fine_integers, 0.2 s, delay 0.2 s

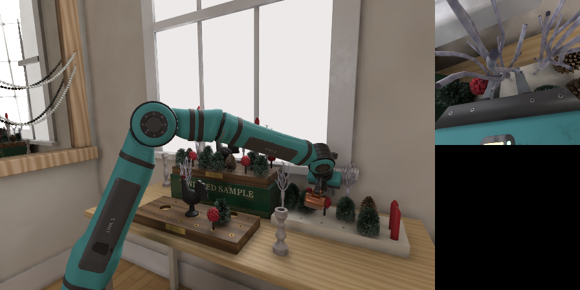R 824 -486 114, 69 0 -72, 0 -100 0, 30. Camera -162 -694 445, 78 60 -15, 61 -79 -2
82354,-48564,11373,-29141,42,-11717,2969

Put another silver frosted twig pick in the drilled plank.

82349,-48560,11368,-29138,45,-11716,869
